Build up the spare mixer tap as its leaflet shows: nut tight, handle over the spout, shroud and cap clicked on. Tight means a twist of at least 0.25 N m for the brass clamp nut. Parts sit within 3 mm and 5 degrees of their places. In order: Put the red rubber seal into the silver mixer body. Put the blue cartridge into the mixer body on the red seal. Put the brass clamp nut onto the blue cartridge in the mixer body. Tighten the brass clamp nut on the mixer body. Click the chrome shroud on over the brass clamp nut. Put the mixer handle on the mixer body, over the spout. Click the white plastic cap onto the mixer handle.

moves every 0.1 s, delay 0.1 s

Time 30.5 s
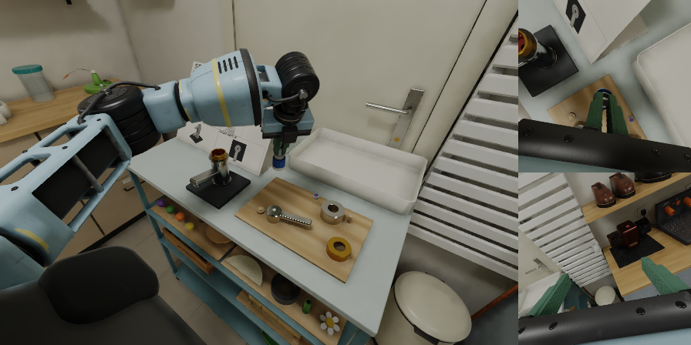C538 R632498211565535567568514428110e612541132 L513580376496594534599500513008e444541338 E537538

L467486507499519500500
L467488507499519500500
L467489507500519500500
L466489506500519500500
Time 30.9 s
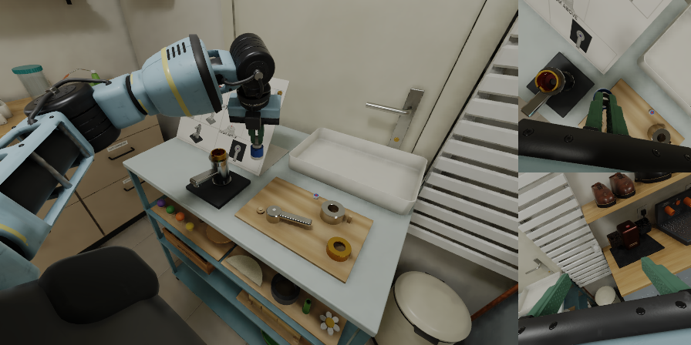C538 R632498211565535567568514428110e612541132 L496573380507594533598500480008e423540336 E537538

L466490506500519500500
L466491506500519500500
L466493506499519500500
L467498506499519500500
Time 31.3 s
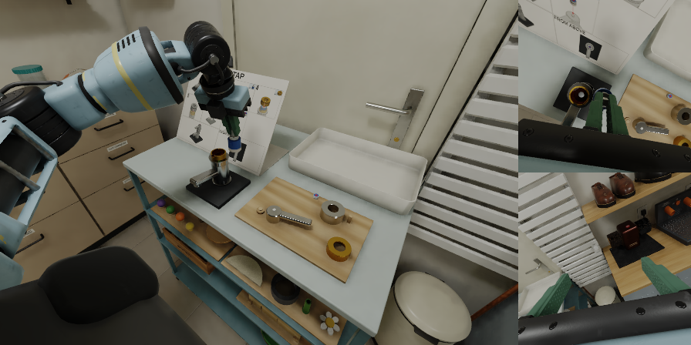C538 R632498211565535567568514428110e612541132 L484569382515594531590500457008e412540332 E537538

L474505505500515500500
L482511503500510500500
L492509501500505501500
L497504500
